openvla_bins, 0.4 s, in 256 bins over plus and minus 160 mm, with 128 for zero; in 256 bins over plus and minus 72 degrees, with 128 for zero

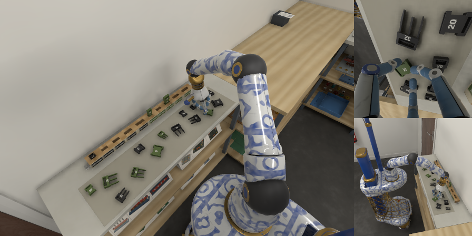R 136 -52 1031, 24 66 71, -24 -67 70, 33, tips 0 -36 147, 2 1 143, -31 18 147. Base. Camera 793, -2 -64 -77

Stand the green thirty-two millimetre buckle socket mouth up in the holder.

126 131 134 128 128 128 59 128 128 128 128 128 128 128 128 128 128 128 128
